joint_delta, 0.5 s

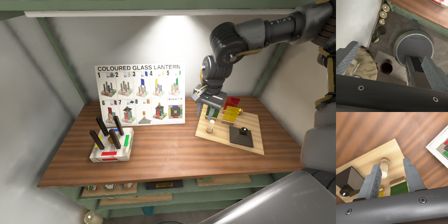R joints 129 43 -127 123 -68 19 -140, 443 -317 141, 0 0 -100, 83 56 0, 38. L joints -1 144 59 131 -72 60 166, 298 271 407, 16 7 -98, -13 -99 -9, 110. Torso joints 689. Base. Head -21 44. Camera 127 -30 539, 67 -26 -69, -37 -93 0

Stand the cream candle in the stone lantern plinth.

R494574464478475463462501 L500500499500499500499500 B500500500 E501500
